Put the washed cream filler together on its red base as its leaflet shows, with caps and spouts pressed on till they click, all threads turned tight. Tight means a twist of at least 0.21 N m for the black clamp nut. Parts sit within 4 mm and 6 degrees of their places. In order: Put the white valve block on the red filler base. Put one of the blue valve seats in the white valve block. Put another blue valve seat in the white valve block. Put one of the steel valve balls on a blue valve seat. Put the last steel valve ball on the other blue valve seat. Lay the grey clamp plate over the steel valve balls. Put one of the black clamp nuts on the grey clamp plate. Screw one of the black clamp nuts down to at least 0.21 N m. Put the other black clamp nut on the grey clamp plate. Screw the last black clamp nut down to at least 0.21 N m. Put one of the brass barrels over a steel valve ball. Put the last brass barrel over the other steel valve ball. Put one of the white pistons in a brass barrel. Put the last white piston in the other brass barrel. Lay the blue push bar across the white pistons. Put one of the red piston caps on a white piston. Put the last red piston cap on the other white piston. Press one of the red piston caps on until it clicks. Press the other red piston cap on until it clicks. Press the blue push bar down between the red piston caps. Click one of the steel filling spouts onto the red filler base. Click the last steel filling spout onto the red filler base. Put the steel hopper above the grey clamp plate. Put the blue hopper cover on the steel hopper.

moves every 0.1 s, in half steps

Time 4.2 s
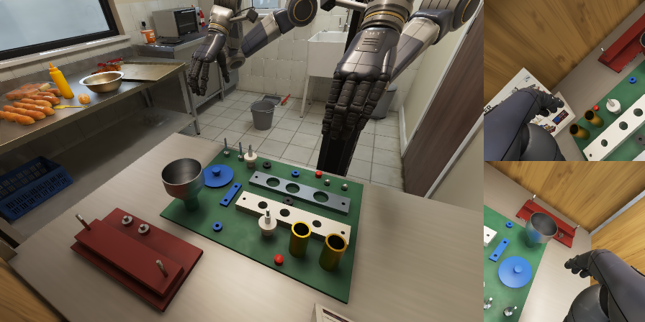C539 R478559415500600500440500420096t515488623i521606624m504606625r487607622l472604602e490557497 L544550341500600500561500580096t515512623i521394624m504394625r487393622l472396602e583562398

R504498502 L504498500
hold
Ri501500500r500489501l500498501
Ri502500500m501500500r500458494l502476507 L502500501
R503498499i502500500m502500500r502437467l506446496
Rm502500500r503450448l507439468
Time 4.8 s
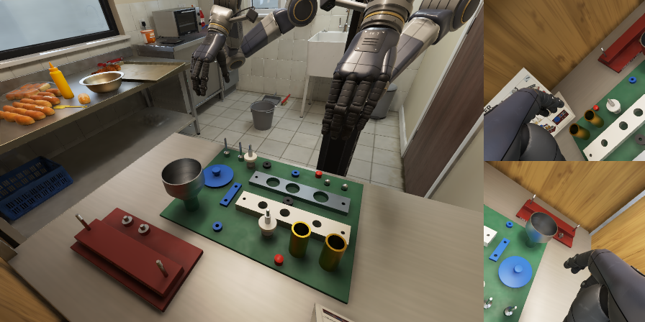C539 R478559415500600500439500420096t515488623i523605624m505606625r488562613l474576609e490557497 L544550341500600500561500580096t515512623i521394624m504394625r487393622l472396602e583562398

Rl505462455
Rl501489465
Rl500500486
Rr500501495l501500495
Rl501501496 L504498500
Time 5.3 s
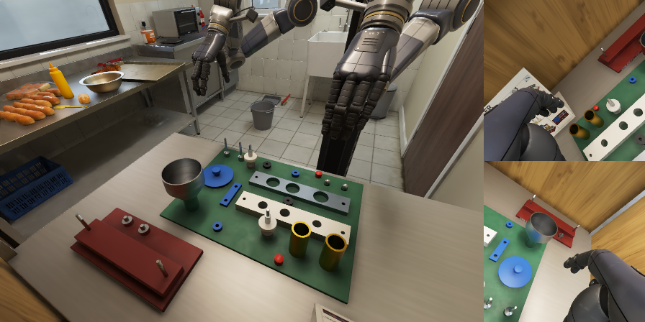C539 R478559415500600500439500420096t515488623i523606624m506606625r490540568l479538562e490557497 L544550341500600500561500580096t515512623i521394624m504394625r487393622l472396602e583562398

Rl500501497 L505490496498498504500
Rr500500499l500501499 L507480488494498506500e506498485
L509468482491496509500e511496474
L512456477486496513500e514494469
L515444472483494516500e518492462
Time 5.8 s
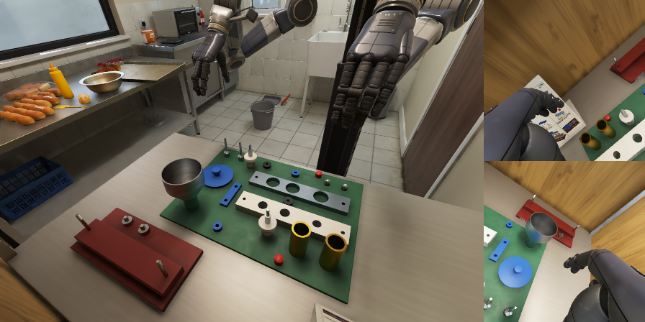C539 R478559415500600500439500420096t515488623i523606624m506606625r490540566l479539560e490557497 L545544337494600493558509581096t515512623i521394624m504394625r487393622l472396602e585561393

L520432467482494517500e523488453
L523424469478494520500e530486448
L527420471475494521500e539488444
L528416477473496520500e547486439
L530416482470498518500e556482437
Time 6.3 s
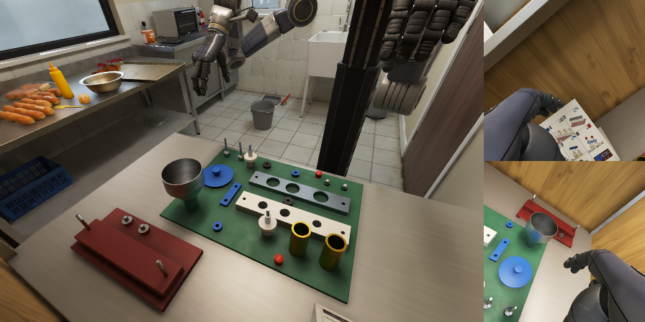C539 R478559415500600500439500420096t515488623i523606624m506606625r490540566l479539560e490557497 L551521328476592469549539578096t515512623i521394624m504394625r487393622l472396602e594557378

L531422489471500516500e565482437
L530430500473502513500e574480438
L528444508473504508500e583478442
L525460513475506505500e594478448
L522480519479510500500e599478455
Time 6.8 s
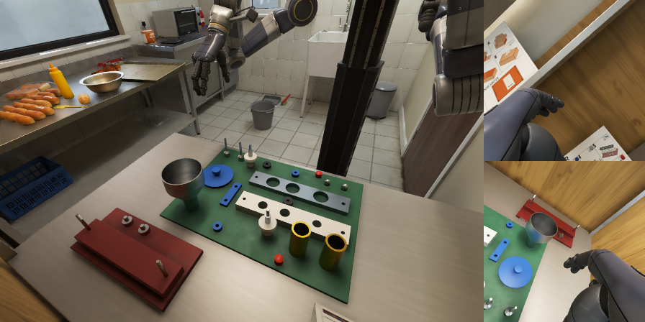C539 R478559415500600500439500420096t515488623i523606624m506606625r490540566l479539560e490557497 L557505328468579447548561563096t515512623i521394624m504394625r487393622l472396602e616551362

L520502522484510496500e604476463
L521524525491510491500e611474471
L523548526498510487500e611472483
L528566524504510484500e612472494
L535584523512508482500e612472503
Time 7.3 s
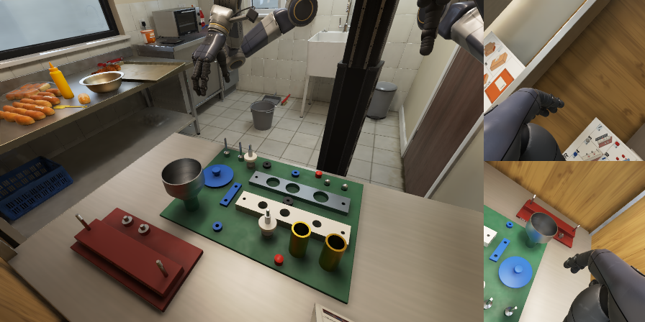C539 R478559415500600500439500420096t515488623i523606624m506606625r490540566l479539560e490557497 L563517334472580447560558555096t515512623i521394624m504394625r487393622l472396602e646544356

L542596523518504480500e605472511
L550602525522502480500e599472519
L557604529528500481500e592474527
L563604531532496483500e585474532
L563598534531494485500e577474534
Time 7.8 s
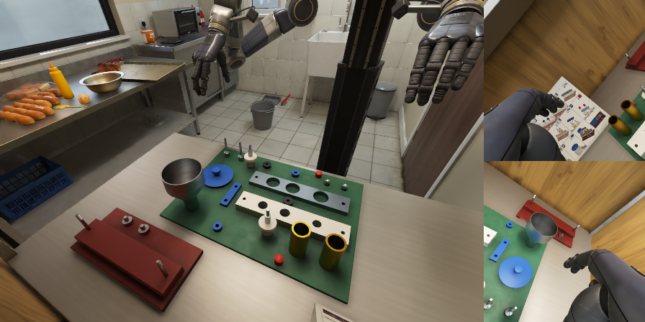C539 R478558415500600500439500420096t515488623i523606624m506606625r490540566l479539560e490557497 L577543341486593466567534565096t515512623i521394624m504394625r487393622l472396602e673537362

L562590538531492485500e564476532
L561578539532490488500e553478533
L554566538528490490500e551482532
L547556535524492493500e540484531
L539544532522492493500e531484523
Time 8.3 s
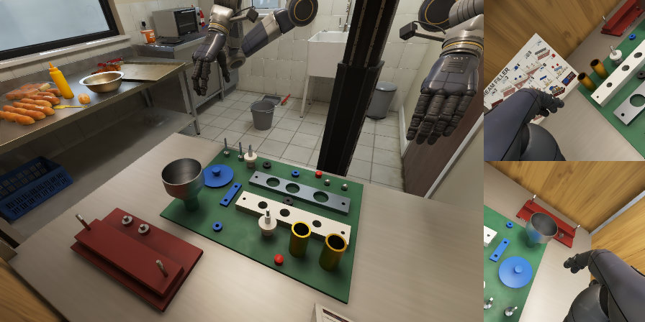C539 R478559415500600500439500420096t515488623i523606624m506606625r490540566l479539560e490557497 L593566353498600493563506577096t515512623i521394624m504394625r487393622l472396602e688531371

L531530526516492495500e518492517
L520518518511496497500e512496511
L509508509505498498500e507498504
L503502504e501494498
Le499500497
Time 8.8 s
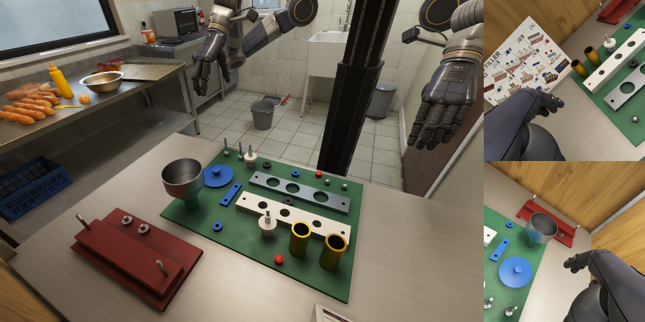C539 R478559415500600500439500420096t515488623i523606624m506606625r490540566l479539560e490557497 L597570356501600500561500580096t515512623i521394624m504394625r487393622l472396602e692530374

hold
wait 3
L503498504
hold
hold
hold
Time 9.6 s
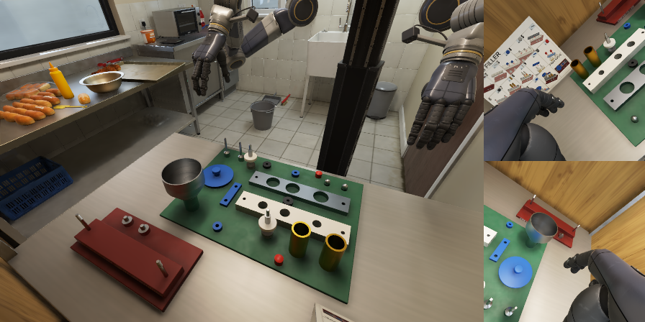C539 R478559415500600500439500420096t515488623i523606624m506606625r490540566l479539560e490557497 L597569356500600500561500580096t515512623i521394624m504394625r487393622l472396602e692530374

B500499502
B500495508
R501500503 B501488517
B501481528
B501474538
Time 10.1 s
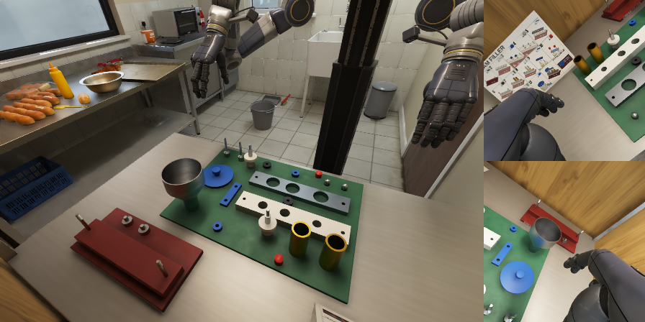C539 R478559410500600500445500417096t515488623i523606624m506606625r490540566l479539560e485557493 L600570359500600500555500583096t515512623i521394624m504394625r487393622l472396602e693530381

B502468547
B503463555
B504458562
B504454568
B505451573
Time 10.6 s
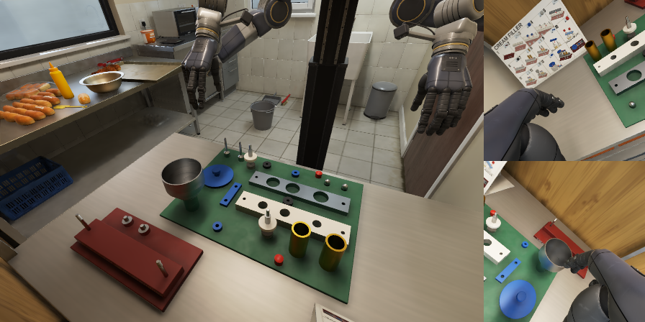C539 R476559393500600500465500406096t515488623i523606624m506606625r490540566l479539560e465557476 L607570371500600500535500594096t515512623i521394624m504394625r487393622l472396602e692530412

B505449577
B506448579
B506448579
B505448578
B505449576
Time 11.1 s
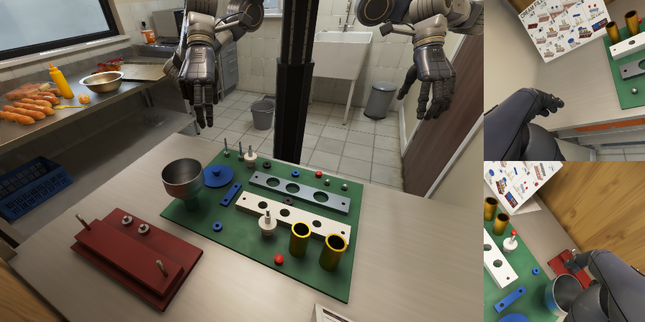C539 R480559370500600500495500400096t515488623i523606624m506606625r490540566l479539560e446557447 L612570388500600500505500600096t515512623i521394624m504394625r487393622l472396602e682530452

B505451573
B504455568
B503459561
B503464554
B502470546
